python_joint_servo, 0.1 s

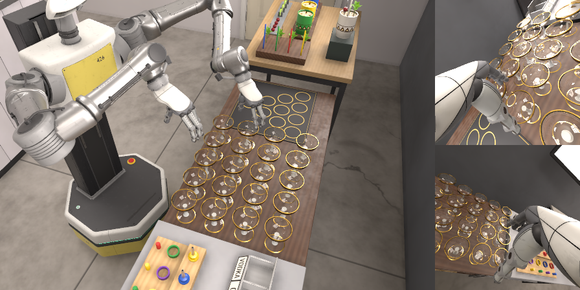R joints 97 46 -60 105 -108 97 -103, 561 -21 324, 0 0 -100, 100 0 0, 104, tips 9 -10 133, 25 112 135, 7 113 135, -11 113 131. L joints 89 84 -102 126 56 -40 61, 616 297 157, 0 0 -100, -95 31 0, 100, tips 9 6 134, 26 -109 136, 6 -111 135, -11 -43 71. Torso joints 588. Base. Camera 1093 -597 1043, -40 57 -72, 82 57 0
right.servo_j([1.700, 0.802, -1.046, 1.841, -1.883, 1.688, -1.793])
right.gripper.move(0.104)
right.move_thumb(0.009, -0.010, 0.133)
right.move_index(0.025, 0.112, 0.135)
right.move_middle(0.007, 0.113, 0.135)
right.move_ring(-0.011, 0.113, 0.131)
left.servo_j([1.548, 1.470, -1.777, 2.193, 0.973, -0.702, 1.065])
left.gripper.move(0.100)
left.move_thumb(0.009, 0.006, 0.134)
left.move_index(0.026, -0.109, 0.136)
left.move_middle(0.006, -0.111, 0.135)
left.move_ring(-0.011, -0.043, 0.071)
torso.move(0.588)
base.move(0.000, 0.000, 0.000)

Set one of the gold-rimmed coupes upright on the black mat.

left.servo_j([1.473, 1.448, -1.773, 2.176, 0.876, -0.679, 1.117])
left.gripper.move(0.096)
left.move_thumb(0.009, 0.001, 0.135)
left.move_index(0.026, -0.106, 0.136)
left.move_middle(0.006, -0.106, 0.135)
left.move_ring(-0.011, -0.044, 0.069)
